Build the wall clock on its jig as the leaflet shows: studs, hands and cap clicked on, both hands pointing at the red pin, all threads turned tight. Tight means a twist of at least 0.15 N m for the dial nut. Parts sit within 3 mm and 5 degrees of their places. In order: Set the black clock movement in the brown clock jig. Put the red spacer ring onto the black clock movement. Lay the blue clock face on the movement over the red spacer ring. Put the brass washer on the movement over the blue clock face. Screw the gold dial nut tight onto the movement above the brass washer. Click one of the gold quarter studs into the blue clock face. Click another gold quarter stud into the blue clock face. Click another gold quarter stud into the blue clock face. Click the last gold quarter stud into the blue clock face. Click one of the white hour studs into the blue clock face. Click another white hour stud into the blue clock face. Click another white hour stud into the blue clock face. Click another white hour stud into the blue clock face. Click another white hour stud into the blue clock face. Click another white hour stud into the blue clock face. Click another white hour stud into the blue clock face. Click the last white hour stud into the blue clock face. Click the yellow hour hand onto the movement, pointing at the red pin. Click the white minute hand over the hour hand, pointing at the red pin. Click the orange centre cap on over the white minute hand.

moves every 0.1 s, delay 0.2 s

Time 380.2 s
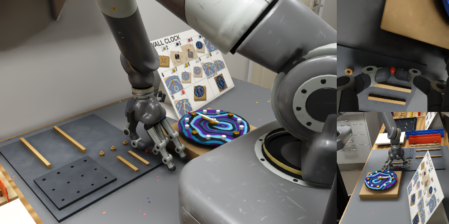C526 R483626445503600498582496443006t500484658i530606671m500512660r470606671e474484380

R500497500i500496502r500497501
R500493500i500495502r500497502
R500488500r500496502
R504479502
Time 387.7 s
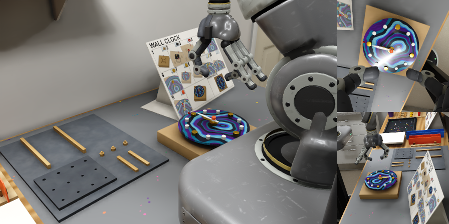C526 R534574462503600498582496443049t500463659i530622659m500535662r470616665e505457381

hold
hold
hold
hold
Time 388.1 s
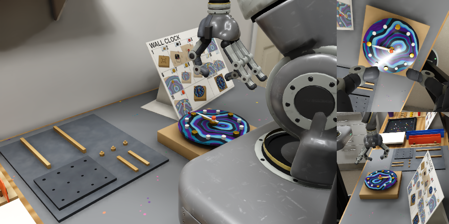C526 R534574462503600498582496443049t500463659i530622659m500535662r470616665e505457381

done
